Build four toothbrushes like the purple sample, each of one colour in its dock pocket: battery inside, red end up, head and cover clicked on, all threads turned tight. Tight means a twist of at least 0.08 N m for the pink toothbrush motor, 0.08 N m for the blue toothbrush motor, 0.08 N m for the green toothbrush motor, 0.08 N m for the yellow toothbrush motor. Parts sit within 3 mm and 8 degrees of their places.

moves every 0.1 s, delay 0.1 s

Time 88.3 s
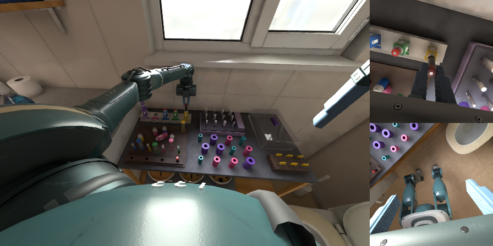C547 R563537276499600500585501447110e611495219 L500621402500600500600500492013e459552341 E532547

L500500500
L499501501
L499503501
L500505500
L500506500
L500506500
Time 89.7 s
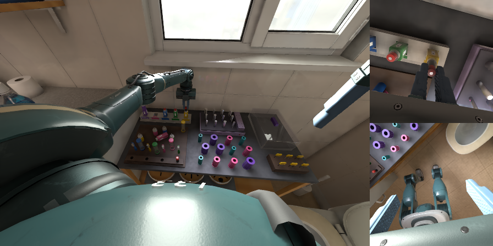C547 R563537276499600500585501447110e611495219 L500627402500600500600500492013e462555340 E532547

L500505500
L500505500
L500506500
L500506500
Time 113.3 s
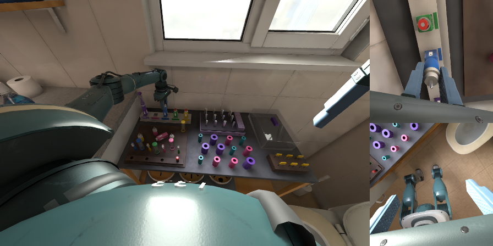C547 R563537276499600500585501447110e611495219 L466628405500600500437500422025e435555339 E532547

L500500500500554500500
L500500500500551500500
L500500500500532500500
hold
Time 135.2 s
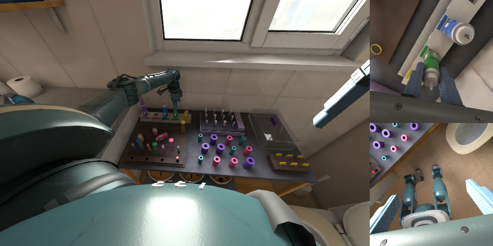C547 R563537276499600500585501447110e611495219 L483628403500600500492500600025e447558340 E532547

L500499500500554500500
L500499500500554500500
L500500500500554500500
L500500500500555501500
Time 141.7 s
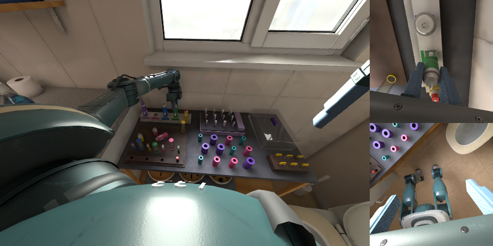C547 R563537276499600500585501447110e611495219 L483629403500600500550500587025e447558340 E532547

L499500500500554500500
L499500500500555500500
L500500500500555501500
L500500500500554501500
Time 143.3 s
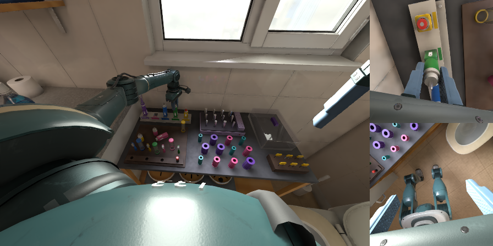C547 R563537276499600500585501447110e611495219 L483629404501600500444500417025e446557340 E532547

L499500500500555501500
L500500500500551501500
L500500500501532501500
L499500500501512500500
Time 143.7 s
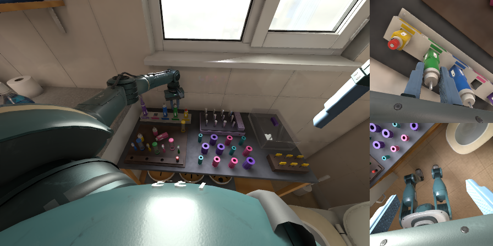C547 R563537276499600500585501447110e611495219 L483629403500600500403500477025e447556340 E532547

L499499500500502500500
hold
hold
L500501500500494501510
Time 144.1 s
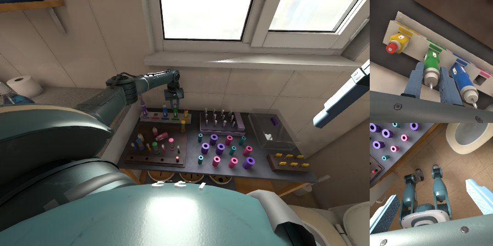C547 R563537276499600500585501447110e611495219 L483628403501600500402501481025e446556340 E532547

L500501500500486500509
L500501500500470500500
L500501500500454500500
L500500500500447500500e501498501
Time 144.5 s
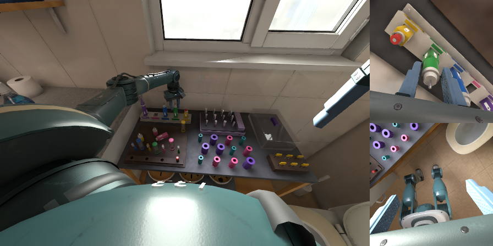C547 R563537276499600500585501447110e611495219 L483629404500600500413500451034e446557340 E532547

L500500500500445500500
L500499500500445500500
L501500499500445499500
L500500500500445500500
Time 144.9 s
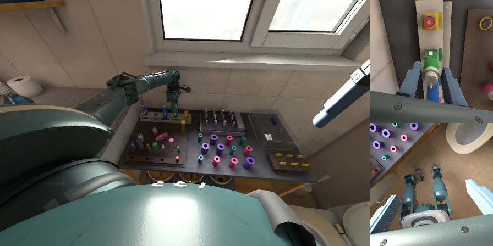C547 R563537276499600500585501447110e611495219 L483629403500600500475500403034e447557340 E532547

L500501500500446500500e501498500
L501500500500446500500
L500499500500445499500
L500500500500445499500
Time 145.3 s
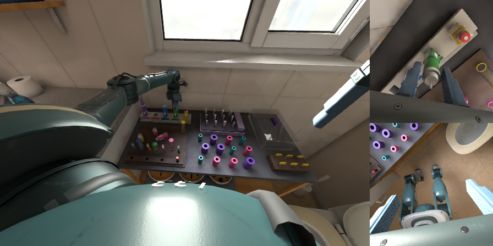C547 R563537276499600500585501447110e611495219 L483629404500600500553500415034e447556340 E532547

L499501500500445500500
L500500500500445500500
L500500500500445500500e500498500
L500500500500445500500
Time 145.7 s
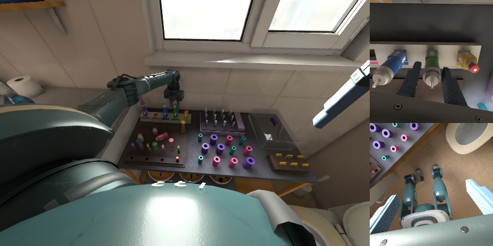C547 R563537276499600500585501447110e611495219 L483629403500600500598500480034e447558340 E532547

L500499500500446500500
L501500500500446499500
L500500500501445499500
L500500500501445500500e498499500
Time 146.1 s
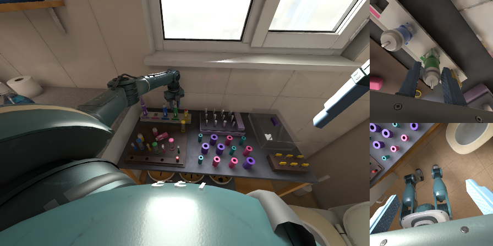C547 R563537276499600500585501447110e611495219 L483629404500600500582500557034e447557340 E532547

L500500500500445500500
L500500500500446499500
L500501500500445500500
L500500500500445500500e501499500
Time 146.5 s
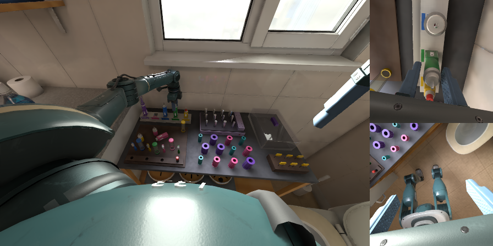C547 R563537276499600500585501447110e611495219 L483629404500600500516500599034e446558340 E532547

L500500500500449500500
L500500500500467500500
hold
L500500500
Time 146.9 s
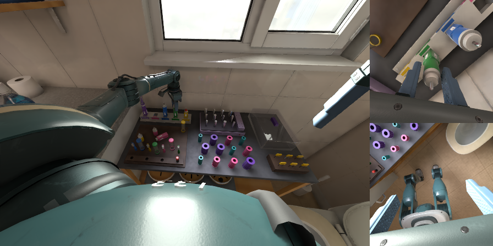C547 R563537276499600500585501447110e611495219 L483629403500600500457500590034e447558340 E532547

hold
L500500500500502500486
L500500500500510500500
L500500500500521500500
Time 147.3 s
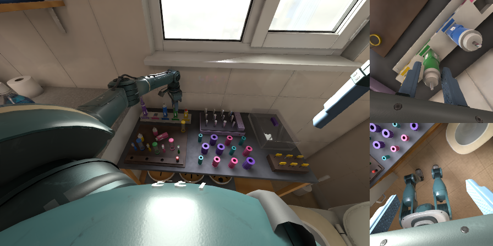C547 R563537276499600500585501447110e611495219 L483629404500600500460500592030e447558340 E532547

L500500500500536500500
L500500500500549500500
L500500500500555500500e498497500
L500500500500556500500
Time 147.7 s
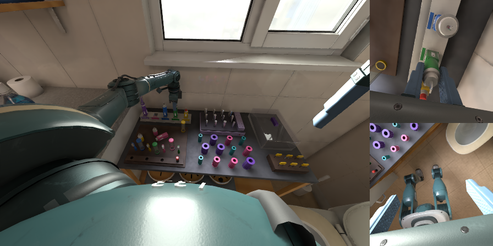C547 R563537276499600500585501447110e611495219 L483629403500600500517500599025e447558340 E532547

L500500500500556500500
L500499500500556500500
L500499500500557501500
L500500500500557501500
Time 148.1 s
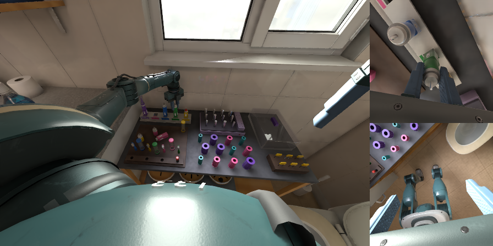C547 R563537276499600500585501447110e611495219 L483629404500600500584500555025e446557340 E532547

L500500500500557501500e501497501
L499500500500556501500
L499499500499556501500
L499500500499556501500
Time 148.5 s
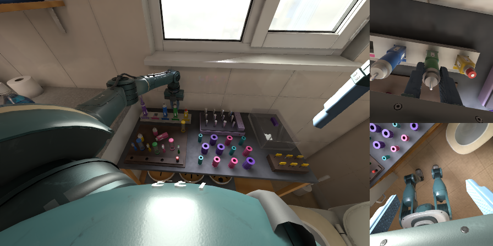C547 R563537276499600500585501447110e611495219 L483629404500600501597500475025e446557340 E532547

L499500500500556501500
L499500500500556501500e499497500
L499500500500556501500
L499499500500556501500
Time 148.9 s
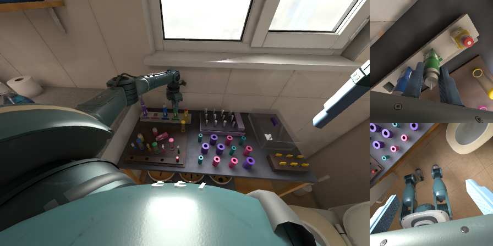C547 R563537276499600500585501447110e611495219 L483629404500600500546500411025e446557340 E532547

L499499500500556501500
L499500500500555501500
L499500500500545501500
L499500500500536501500e501496501
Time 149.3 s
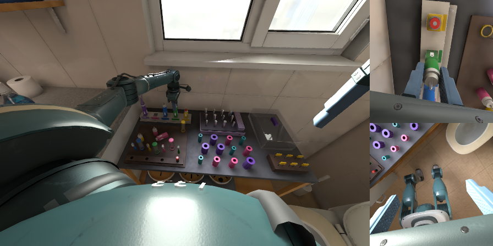C547 R563536276499600500585501447110e611495219 L483629403501600500469500405025e446557340 E532547

L499500500500532501500
L499500500500529501500
L499500500500518501500
hold
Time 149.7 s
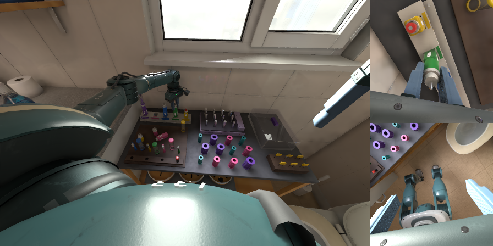C547 R563537276499600500585501447110e611495219 L483629403500600500432500427025e447556340 E532547

L500500500500502500500
hold
L500500500500501500512
hold
hold
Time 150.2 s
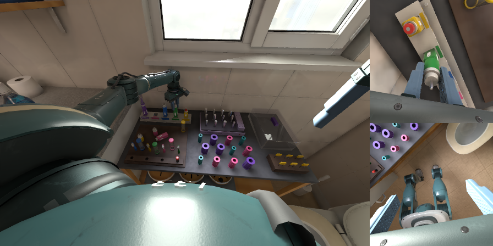C547 R563537276499600500585501447110e611495219 L483629404500600500430500429027e447556340 E532547

hold
L500497500
L500484500
L499470499500499500500
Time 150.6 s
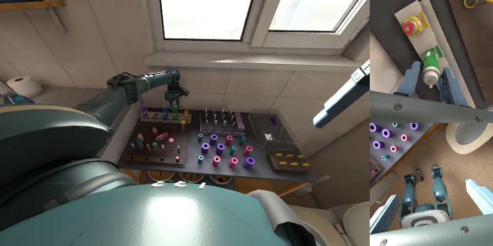C547 R563537276499600500585501447110e611495219 L483629403500600500430500429037e447556340 E532547

L495464494500495500500
L489466489500490500500
L484478485500481499500
L481492482500472499500
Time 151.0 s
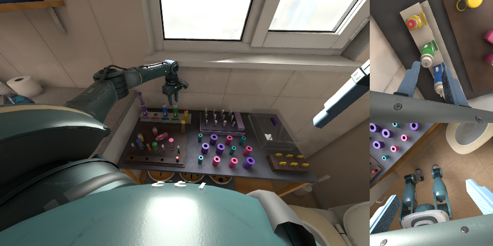C547 R563537276499600500585501447110e611495219 L479614400500600501437500422037e434549340 E532547

L478503478499468500500e466496490
L476506476499468500500
L475508476499468500500
L475508475500467499500
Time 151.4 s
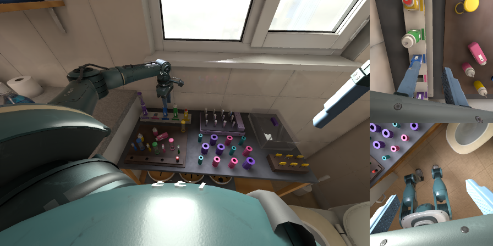C547 R563537276499600500585501447110e611495219 L471614392500600500473500404037e422548336 E532547

L476507476500467499500
L475508476499468500500
L475508476499468500500
L475508476500468500500
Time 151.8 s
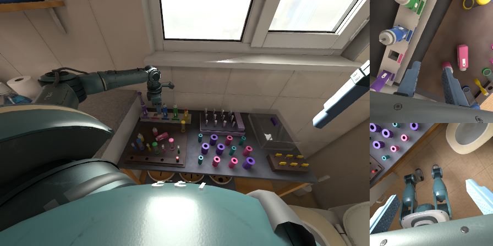C547 R563537276499600500585501447110e611495219 L460618382500600501521500402037e409548329 E532547

L475508475500467500500
L475508475499467500500
L475507476499467499500
L475507476500468499500
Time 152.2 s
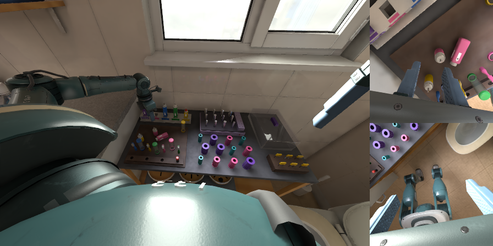C547 R563537276499600500585501447110e611495219 L450621371500600501564501423037e398546321 E532547

L475508475500468500500
L475508476499468500500
L478507478499471500500
L481505482500476500500
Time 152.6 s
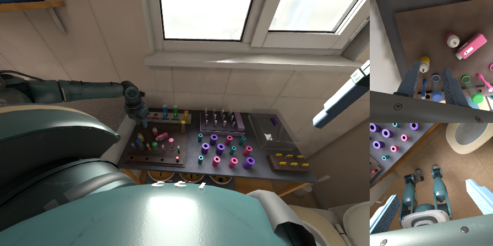C547 R563537276499600500585501447110e611495219 L439624361500600500592500461037e390541312 E532547

L489503489500486500500
hold
hold
L500500500500500500500
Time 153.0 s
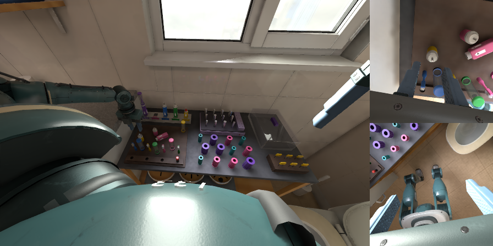C547 R563537276499600500585501447110e611495219 L434626356500600500599500483037e387538308 E532547

hold
hold
L500514501
L501528501
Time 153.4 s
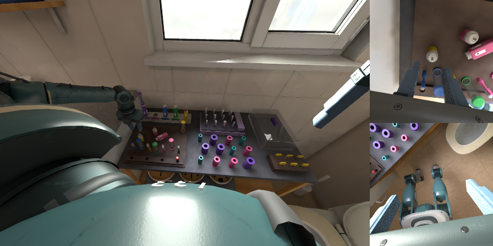C547 R563537276499600500585501447110e611495219 L434626356500600501599500483037e387539308 E532547

L502536500
L501535500
L500530500
L499522500
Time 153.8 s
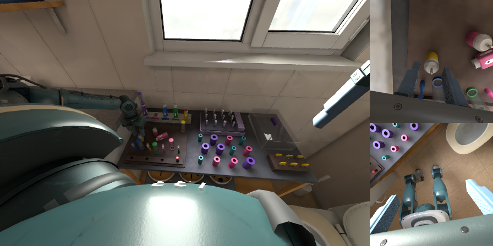C547 R563537276499600500585501447110e611495219 L434639356500600500599500483037e390543312 E532547

L500512500
hold
hold
hold
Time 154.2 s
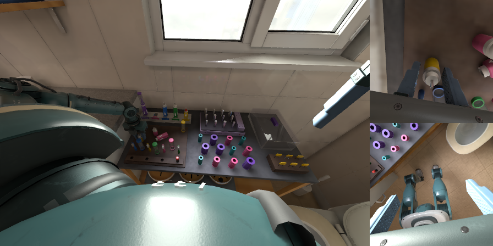C547 R563537276499600500585501447110e611495219 L434645356500600500599500483037e392545314 E532547

hold
L500500500500500500486
hold
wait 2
L500497500
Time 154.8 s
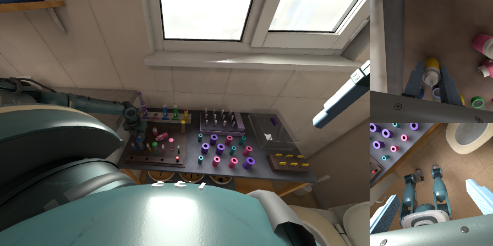C547 R563537276499600500585501447110e611495219 L434645356500600500599500483025e392545314 E532547

L500484500
L501469501500499500500
L507460505500496500500
L515461510500491500500
